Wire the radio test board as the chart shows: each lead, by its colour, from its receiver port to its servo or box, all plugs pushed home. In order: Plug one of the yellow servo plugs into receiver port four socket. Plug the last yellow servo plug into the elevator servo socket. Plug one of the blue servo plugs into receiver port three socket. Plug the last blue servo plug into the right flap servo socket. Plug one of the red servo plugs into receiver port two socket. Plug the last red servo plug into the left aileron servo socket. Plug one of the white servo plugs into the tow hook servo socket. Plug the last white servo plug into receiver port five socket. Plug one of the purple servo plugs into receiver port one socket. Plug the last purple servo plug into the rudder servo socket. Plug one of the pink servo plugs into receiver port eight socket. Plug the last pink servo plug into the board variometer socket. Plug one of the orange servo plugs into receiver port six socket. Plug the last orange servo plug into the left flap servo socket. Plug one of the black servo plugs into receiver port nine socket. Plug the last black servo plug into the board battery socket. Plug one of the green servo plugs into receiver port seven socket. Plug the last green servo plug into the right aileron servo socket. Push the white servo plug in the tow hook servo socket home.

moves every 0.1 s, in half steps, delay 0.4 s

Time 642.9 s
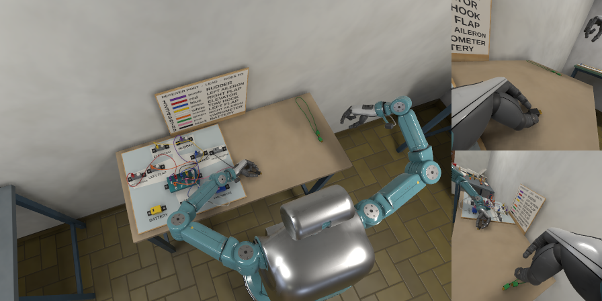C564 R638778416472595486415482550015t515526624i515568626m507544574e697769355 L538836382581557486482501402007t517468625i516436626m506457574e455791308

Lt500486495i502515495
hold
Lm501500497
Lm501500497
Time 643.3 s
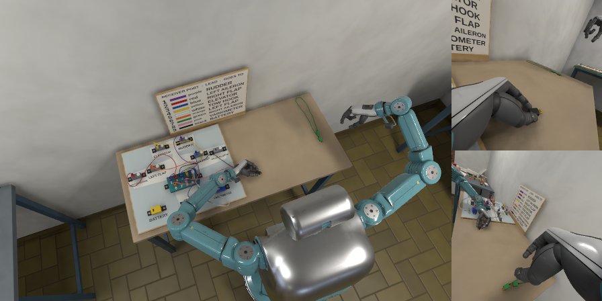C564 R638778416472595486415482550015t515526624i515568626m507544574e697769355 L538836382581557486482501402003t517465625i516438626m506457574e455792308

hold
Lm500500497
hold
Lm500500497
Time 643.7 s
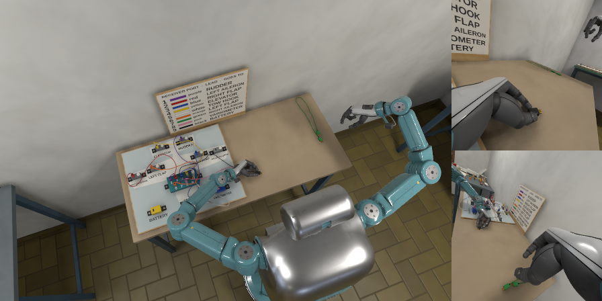C564 R638778416472595486415482550015t515526624i515568626m507544574e697769355 L538836382581557486482501402002t517465625i516439626m506456571e455792308

L500504496
L498486496m500500497
L495460497499500502500
L489428498504496500500t500489496i502511496m500499497e483448489
L483410497508494498500t500493498i501508498e479440477
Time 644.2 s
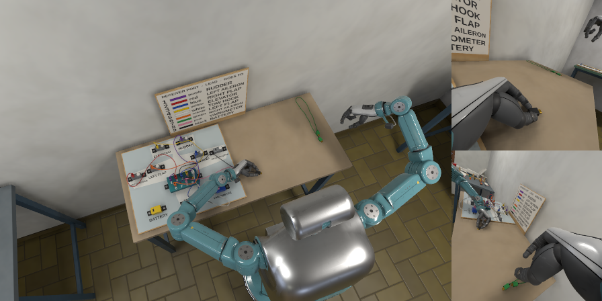C564 R638778416472595486415482550015t515526624i515568626m507544574e697769355 L538836382581557486482501402002t517465625i516439626m507456567e455792308

L474400496511492497500t499494498i500506498m500499499
L470396495513492499500i500506498m500500501
L465396495514492500500
L464396494514490497500t500493498m500500502
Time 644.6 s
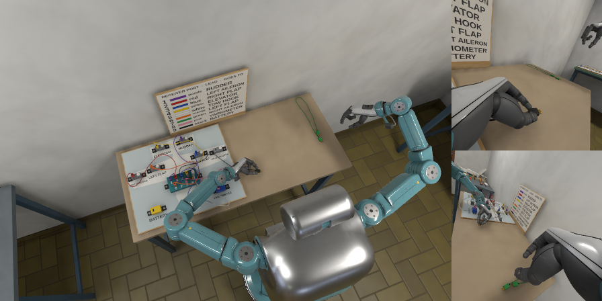C564 R638778417472595486415482550015t515526624i515568626m507544574e697769355 L536823381581557489485503401003t516465625i516439626m507455563e451782305

L461398495514490497500
L461398495515490498500e490466456
L459400493515490498500
L458400492515490498500
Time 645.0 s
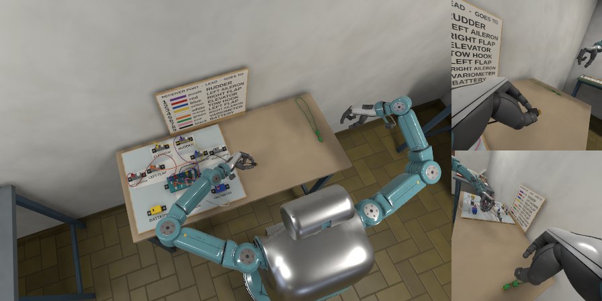C564 R638778417472595486415482550015t515526624i515568626m507544574e697768355 L528800381583556501492513401003t516465625i515438625m507455564e447772296

L457400494515490498500
L457400494515490498500
L455402493515490498500
L452402494515490498500e498480473
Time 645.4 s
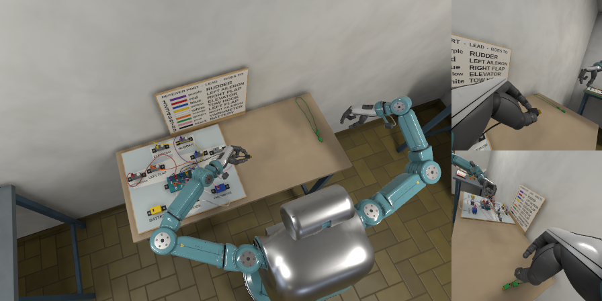C564 R638778417472595486415482550015t515526624i515568626m507544574e697769355 L519778380583554513500525403003t516465625i515438625m507455565e445766287

L452404494515488498500
L452404494515488498500
L452404494517488496500t502494498
L450404493517488496500
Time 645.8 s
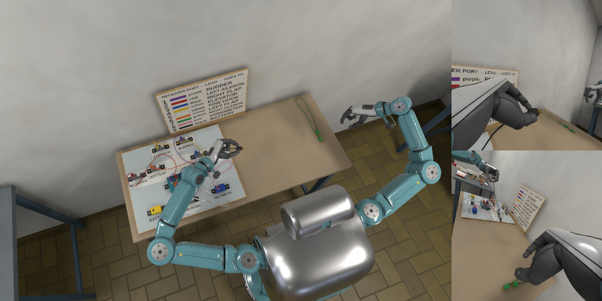C564 R638778417472595486415482550015t515526624i515568626m507544574e697769355 L510757379582551526507536407003t516465625i515438625m507455565e445763280

L450406493518488497500
L449406492517488499500
L448406493517488499500e504478500
L448406493518488497500e505474503
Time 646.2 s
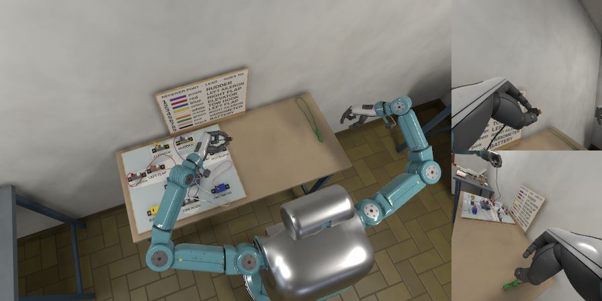C564 R638778417472595486415482550015t515526624i515568626m507544574e697769355 L499735378580545539516546413003t517465624i515438625m507455565e445760277

L448408493518488497500
L446408492520486498500
L445408494521486497500
L443410493521486497500
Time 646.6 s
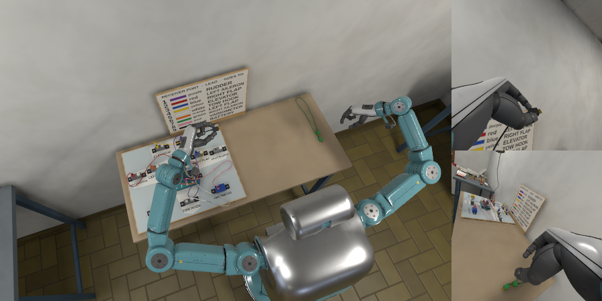C564 R638778417472595486415482550015t515526624i515568626m507544574e697769355 L487715377577538551524557421003t517465624i515439625m507455565e446756278

L443412493521486497500t499493498i501507498
L440412493521484497500t499491498i501508498m500500499
L439412492523484498500t500490497i502510497e513470517
L437416491524482496500t501489497i502511497m500500498
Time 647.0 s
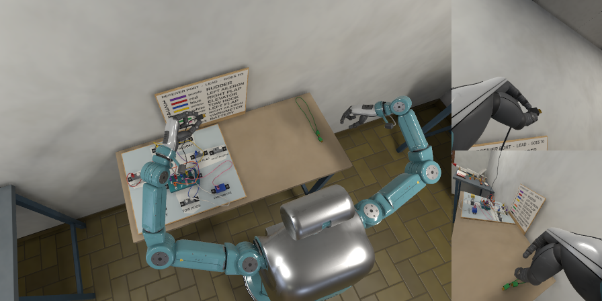C564 R638778417472595486415482550015t515526624i515568626m507544574e697768355 L477697376573529562532566432003t517465624i515439625m507455565e447753280

L434420492526480495500t501488496i502513496
L432426493528480496500t501487496i502514496
L432444493531478496500
L436472493531478496500
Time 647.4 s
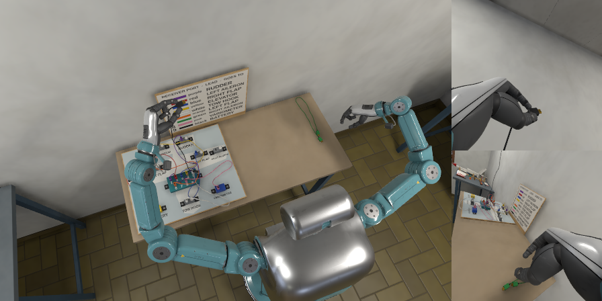C564 R638778417472595486415482550015t515526624i515568626m507544574e697769355 L462675375564515575541576449003t516465624i516439625m507455564e450745285

L449520494528480496500
L465558495525482497500t500490497i501509497
L482548496515488498500t500494498i501506498
L497518498506496499500m500500501
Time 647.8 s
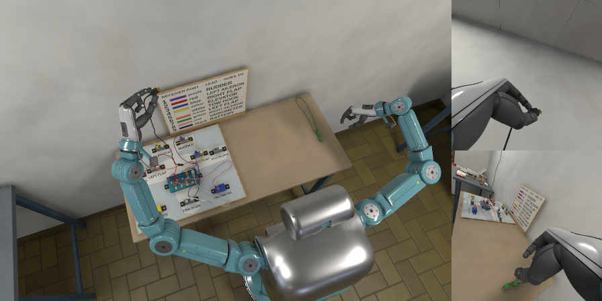C564 R638778417472595486415482550015t515526624i515568626m507544574e697769355 L447663374552496585550583474003t517465625i516439626m507455563e451744290

L504500500
Lm500500502
hold
hold
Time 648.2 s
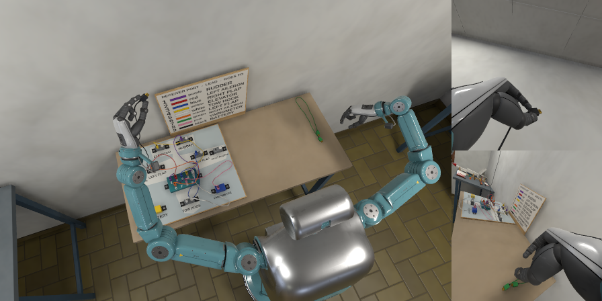C564 R637778417472595486415482550015t515526624i515568626m507544574e697769355 L441670373544485588553584488003t516465625i515439626m507455563e447754286

hold
L500500500
hold
hold
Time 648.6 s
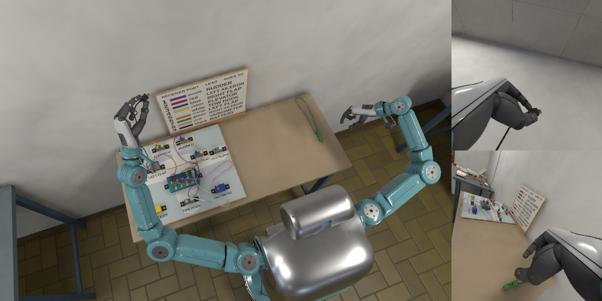C564 R638778417472595486415482550015t515526624i515568626m507544574e697769355 L442670373544485588553584488003t516465624i516439626m507455565e447755286

hold
hold
hold
hold
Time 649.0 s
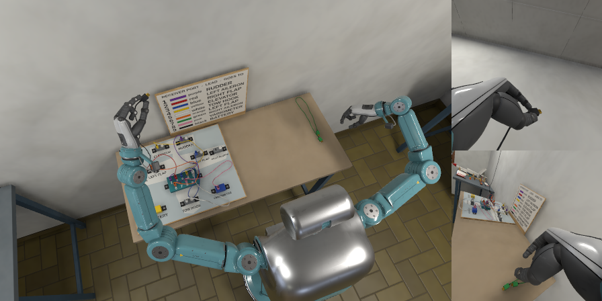C564 R638778417472595486415482550015t515526624i515568626m507544574e697769355 L442670373544485588553584488003t516465624i516439626m507455565e447755286

hold
hold
hold
hold
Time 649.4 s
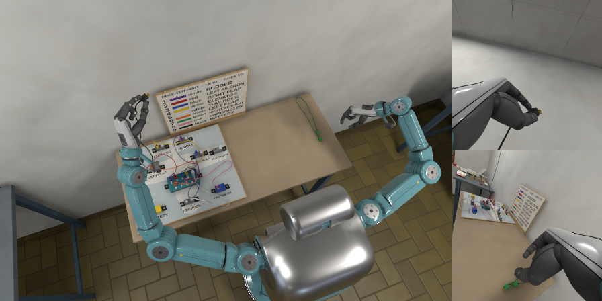C564 R638778417472595486415482550015t515526624i515568626m507544574e697769355 L442670373544485588553584488003t516465624i516439626m507455565e447755286

hold
hold
hold
hold
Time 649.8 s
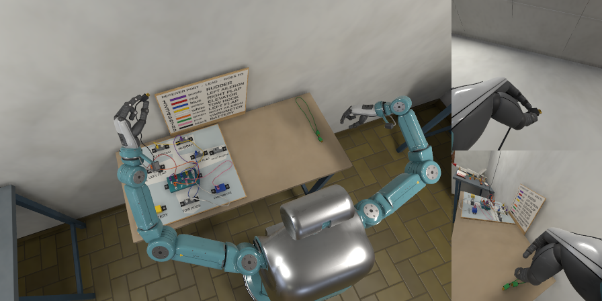C564 R638778417472595486415482550015t515526624i515568626m507544574e697769355 L442670373544485588553584488003t516465624i516439626m507455565e447755286

hold
hold
hold
hold
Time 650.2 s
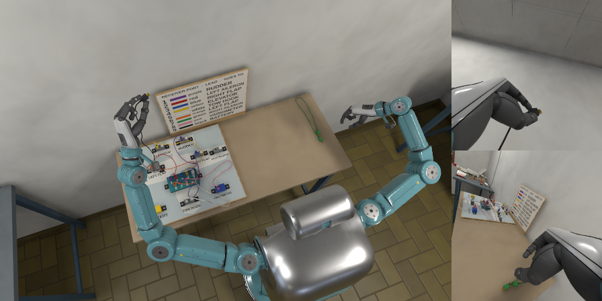C564 R638778417472595486415482550015t515526624i515568626m507544574e697769355 L442670373544485588553584488003t516465624i516439626m507455565e447755286

hold
hold
hold
hold
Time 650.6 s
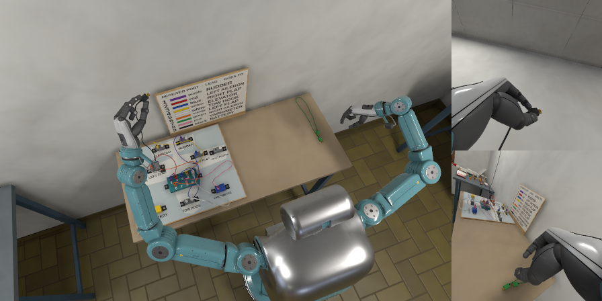C564 R638778417472595486415482550015t515526624i515568626m507544574e697769355 L442670373544485588553584488003t516465624i516439626m507455565e447755286

hold
hold
hold
hold
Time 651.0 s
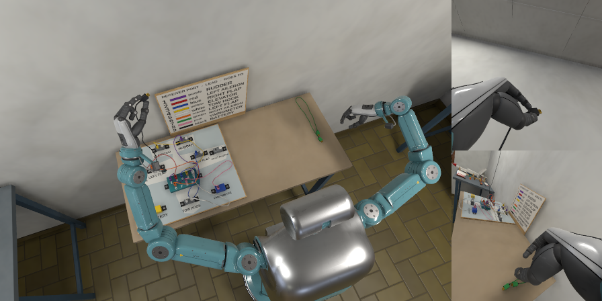C564 R638778417472595486415482550015t515526624i515568626m507544574e697769355 L442670373544485588553584488003t516465624i516439626m507455565e447755286

hold
hold
hold
hold
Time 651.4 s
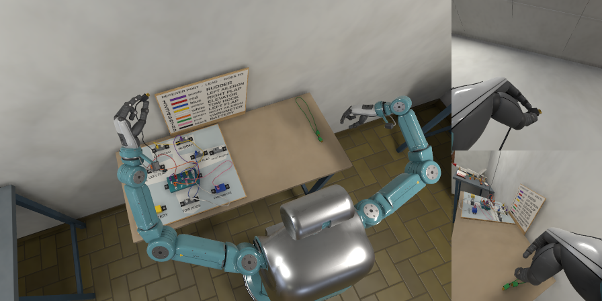C564 R638778417472595486415482550015t515526624i515568626m507544574e697769355 L442670373544485588553584488003t516465624i516439626m507455565e447755286

hold
L543500510501506503500
L588500522500512504500e503486492
L608498527499516506500e506478499
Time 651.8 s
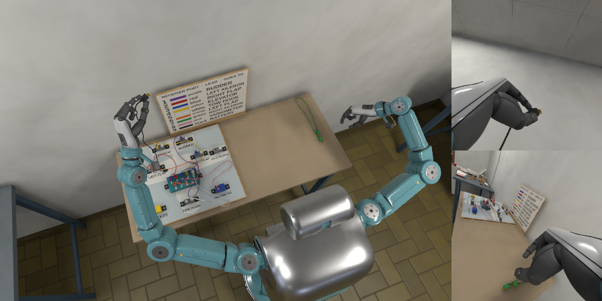C564 R638778417472595486415482550015t515526624i515568626m507544574e697769355 L442670373544485588553584488003t516465624i516439626m507455565e447755286

L606498523500520507500e506482509
L603500527499522509500e508486529
L603498527499524509500
L606500526498526511500
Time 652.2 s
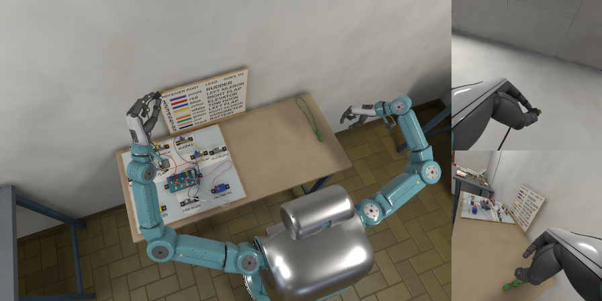C564 R638778417472595486415482550015t515526624i515568626m507544574e697768355 L457670376551486585549585484003t516465624i516439626m507455565e447752285

L605498525498526511500
L602498526498526511500
L603498527498526511500
L603500527499524509500
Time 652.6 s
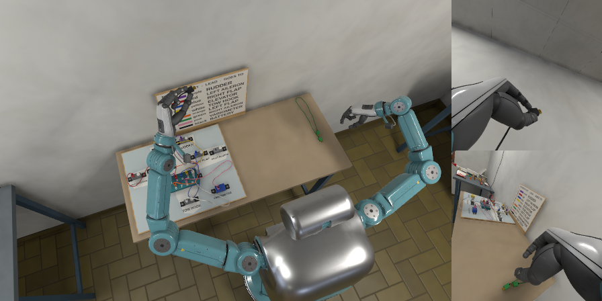C564 R638778417472595486415482550015t515526624i515568626m507544574e697769355 L480670381566491575540588476003t516465624i516439626m507455565e450750293

L605500525499524509500
L605498525499522509500e538484559
L605498528499520509500e543478555
L606498526499518506500
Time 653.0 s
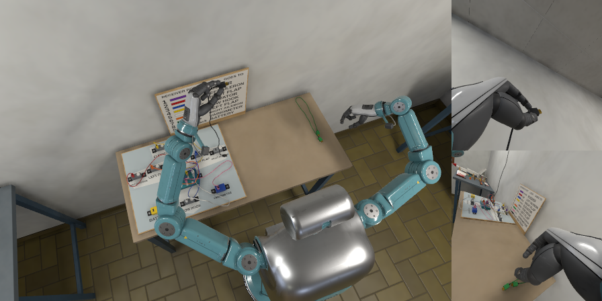C564 R638778417472595486415482550015t515526624i515568626m507544574e697769355 L503670386579497561528591468003t516465624i516439626m507455565e455749306

L598500524500514504500
L561500512501508503500
L520500503
hold
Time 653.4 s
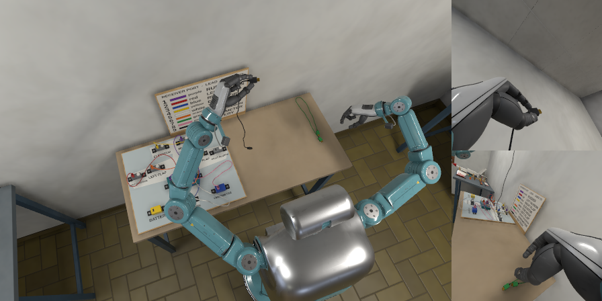C564 R638778417472595486415482550015t515526624i515568626m507544574e697769355 L526670391588503548517592464003t516465624i516439626m507455565e464745319

hold
hold
hold
hold
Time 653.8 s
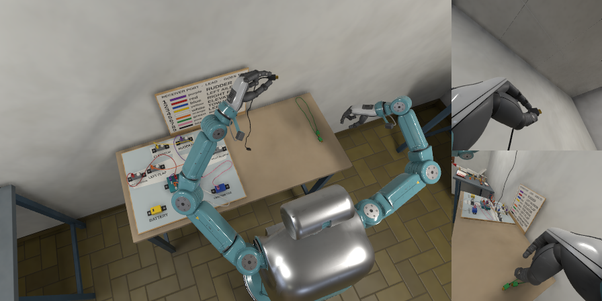C564 R637778416472595486415482550015t515526624i515568626m507544574e697769355 L534670393589504545515592463003t516465624i516439626m507455565e468744322

hold
hold
hold
hold
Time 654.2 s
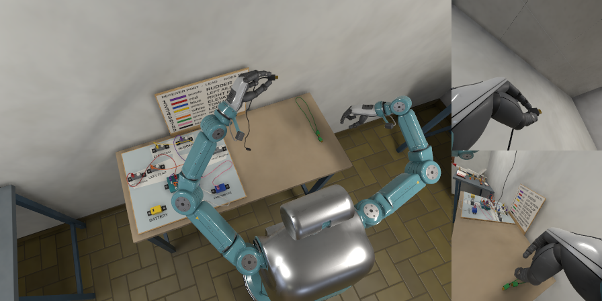C564 R638778417472595486415482550015t515526624i515568626m507544574e697769355 L534670393589504545515592463003t516465624i516439626m507455565e468744322

hold
hold
Lt501493498
hold
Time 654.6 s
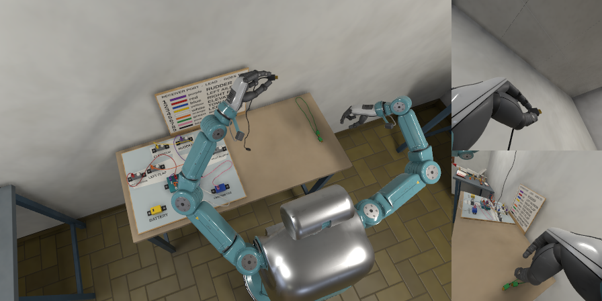C564 R638778417472595486415482550015t515526624i515568626m507544574e697769355 L534670393589504545515592463003t516465624i516439626m507455565e468744322

hold
L490540505490498513500
L478580510479496522500
L472590511474496526500
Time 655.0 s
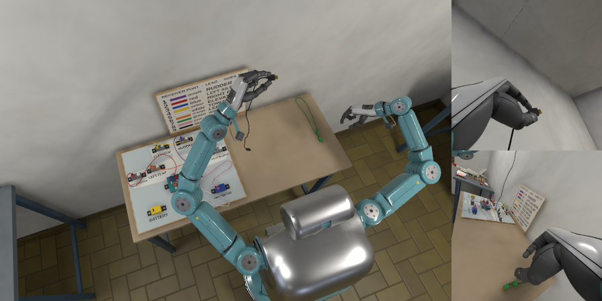C564 R638778417472595486415482550015t515526624i515568626m507544574e697769355 L534670393589504545515592463003t517465624i516439626m507455565e468744322

L478584510474496526500t501492498i501508498
L483580508475496529500t501491497i501509497m500500499e483490471
L483576508475496529500t501489497i501510497
L481570507475496529500t501488496i502512496m500500498
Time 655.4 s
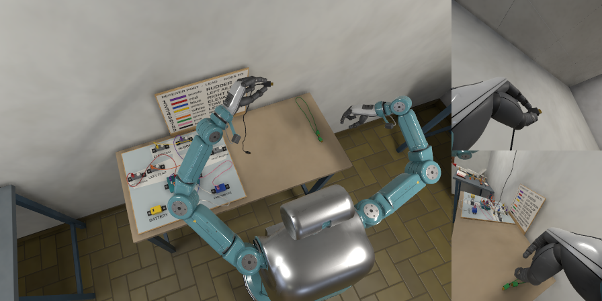C564 R637778417472595486415482550015t515526624i515568626m507544574e697769355 L530684394587520545504588453003t517465624i516439626m507455565e463746317

L485568509473496528500t500490497i501510497
L486566510473496528500t501489497i502511497
L486562508475496529500t500490497i501510497
L486560508475496529500t500491497i501509497
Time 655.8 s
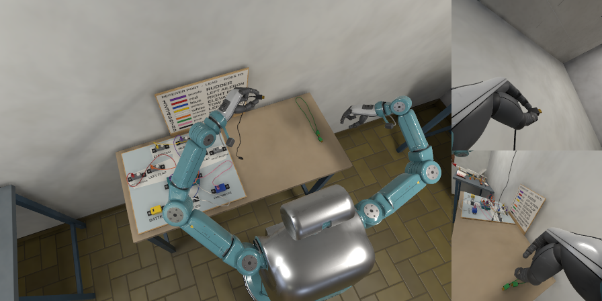C564 R638778416472595486415482550015t515526624i515568626m507544574e697768354 L526701396578546542488577437003t517465624i515439625m507455564e460744312

L486558510475496529500t500493498i501508498e513476501
L485556512475496529500t500494498i501506498m499500501
L485552509475496529500t500493498i501507498
L484550511473496528500t500494498i501506498
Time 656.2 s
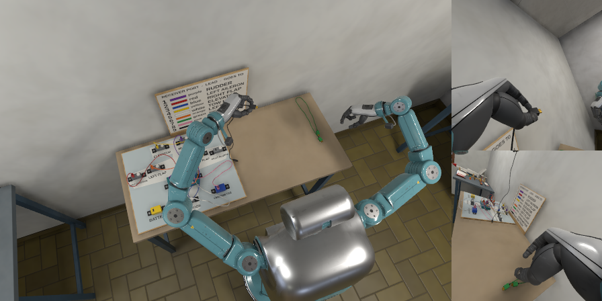C564 R638778417472595486415482550015t515526624i515568626m507544574e697768355 L523714397567566534477562425003t517465624i515439626m507455563e460743312

L482546514473496528500m500500501
L476538516475494529500
L471530517477494526500t500493498i501507498
L464528516484486507500m500500501
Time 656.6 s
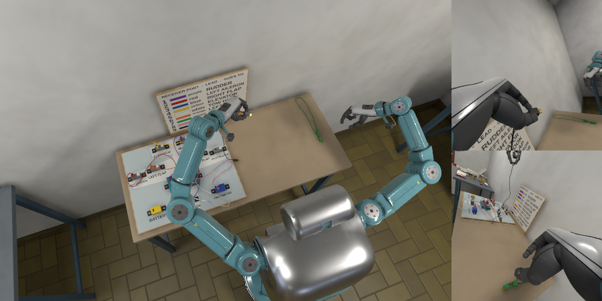C564 R638778417472595486415482550015t515526624i515568626m507544574e697768354 L519729400548586520467538414003t517466624i515439625m506455564e465737314

L462534516493476489500
L459544512498470480500e458526469
L466554509500470477500e453530461
L471562508499470476500
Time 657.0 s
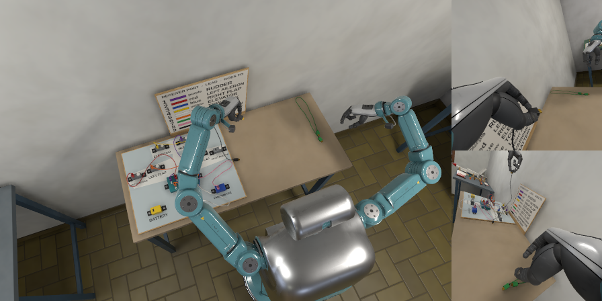C564 R638778417472595486415482550015t515526624i515568626m507544574e697768354 L512736403534594507468518407003t517465624i515439625m506455564e471734319

L473568509499470476500
L473572509500470477500
L474576507498472477500
L477580507498472477500e476526471
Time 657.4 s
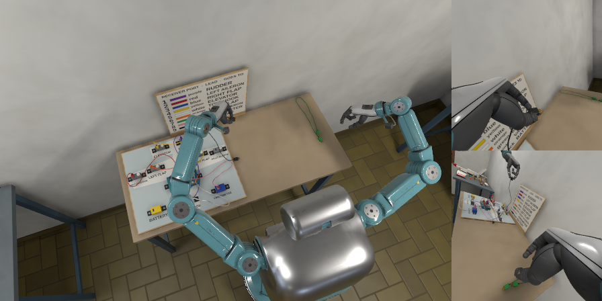C564 R638778416472595486415482550015t515526624i515568626m507544574e697768355 L505747405546587515493520402003t517465624i515439625m506456565e461741312

L477584507499470476500
L478588505500470477500
L479594503498470477500
L481600504498470477500
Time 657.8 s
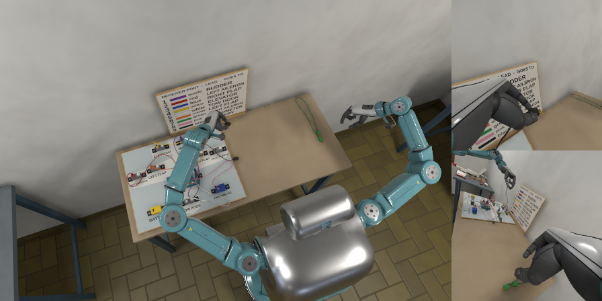C564 R638778417472595486415482550015t515526624i515568626m507544574e697768355 L500763408556579525518518403003t517465624i515439625m506456565e455748305

L481602504498470477500t499494498
L483606504498472477500
L485606505499474478500
L486602503500476481500
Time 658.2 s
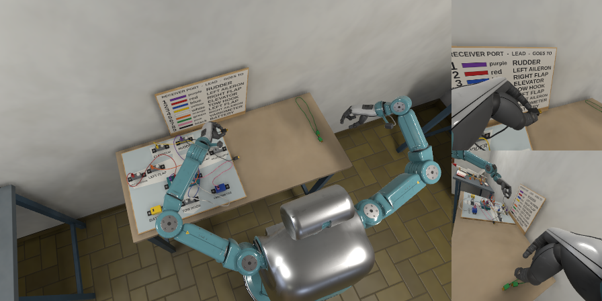C564 R638778417472595486415482550015t515526624i515568626m507544574e697769355 L496780409562570536538513409003t517465624i515439625m506456565e451753301

L489592503500480486500
L493574503500488493500e502552504
L496558502e504538505
L499544502501498498500e504528505
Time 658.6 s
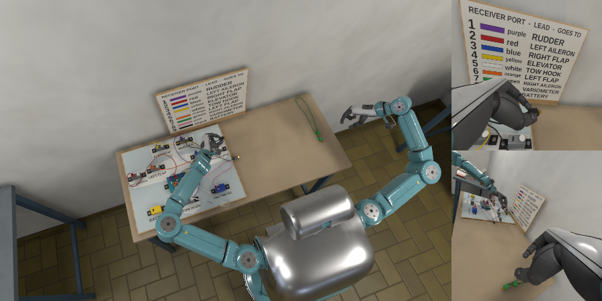C564 R638778417472595486415482550015t515526624i515568626m507544574e697769355 L493805411564559548559502419003t516466624i515439625m506456565e449769301

L498534499
L498516499
L500506500
hold
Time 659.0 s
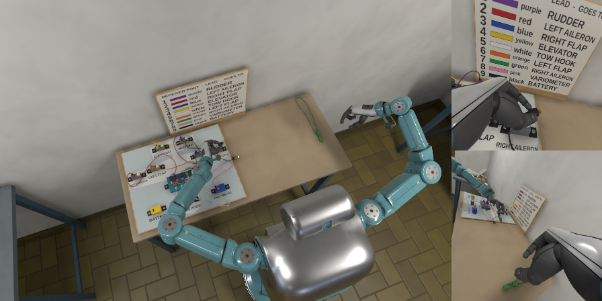C564 R638778417472595486415482550015t515526624i515568626m507544574e697768354 L492818411564557552563500422003t516466624i515439625m506456565e449777301

L500500500
hold
hold
hold
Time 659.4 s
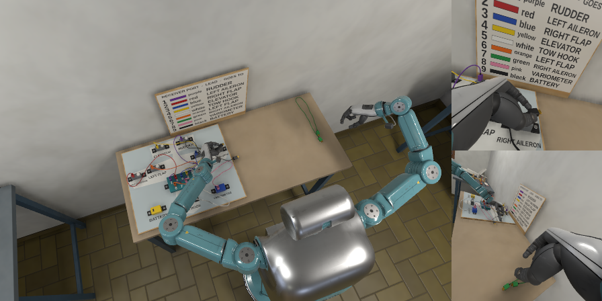C564 R638778417472595486415482550015t515526624i515568626m507544574e697768354 L492821411564557552563500423003t516466624i515439625m506456565e449780301

hold
hold
hold
hold
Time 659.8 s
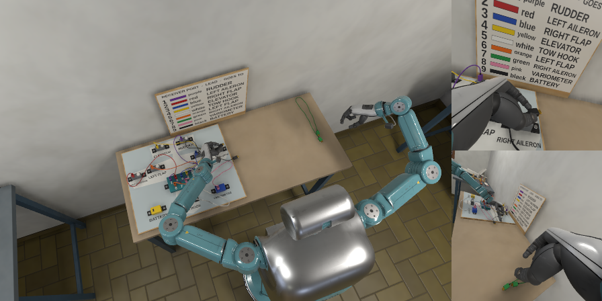C564 R638778417472595486415482550015t515526624i515568626m507544574e697768354 L492821411564557552563500423003t516466624i515439625m506456565e449780301

hold
hold
hold
hold
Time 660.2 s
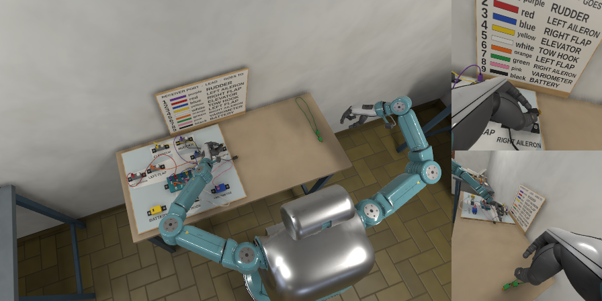C564 R638778417472595486415482550015t515526624i515568626m507544574e697768354 L492821411564557552563500423003t516466624i515439625m506456565e449780301

hold
hold
hold
hold
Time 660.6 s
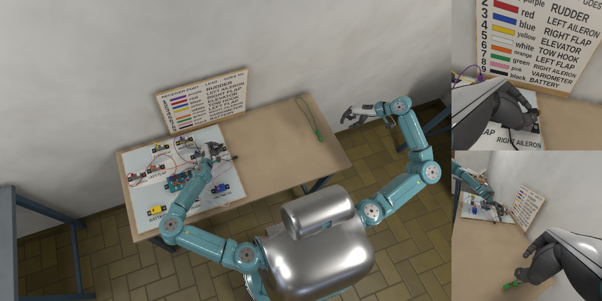C564 R638778417472595486415482550015t515526624i515568626m507544574e697768354 L492821411564557552563500423003t516466624i515439625m506456565e449780301

hold
hold
hold
hold
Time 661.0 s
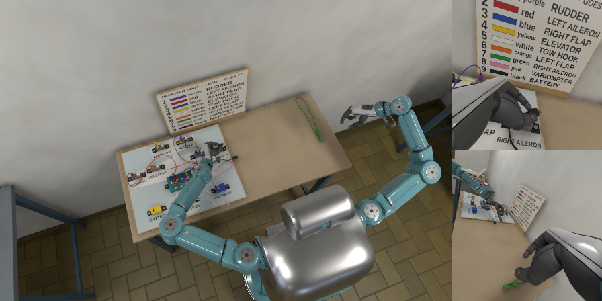C564 R638778417472595486415482550015t515526624i515568626m507544574e697768354 L492821411564557552563500423003t516466624i515439625m506456565e449780301

Lt501493499
hold
hold
hold
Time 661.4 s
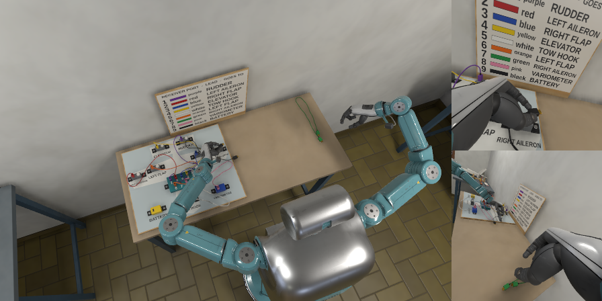C564 R638778417472595486415482550015t515526624i515568626m507544574e697768354 L492821411564557552563500423003t516466624i515439625m506456565e449780301

hold
L500506500
L500514500t501495499i501505499m500500501
L500516500t500495499
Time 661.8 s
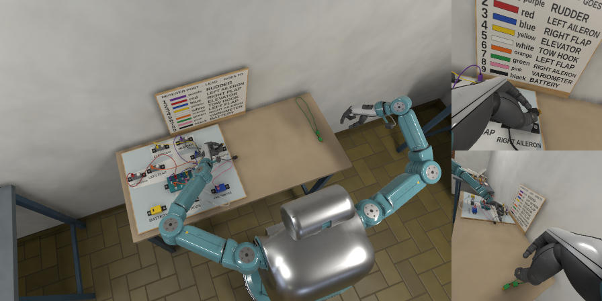C564 R638778417472595486415482550015t515526624i515568626m507544574e697768354 L492821411564557552563500423003t516465625i515439625m506456565e449780301

L500512500m500500502
L500508500
L500506500m500500502
L500506500
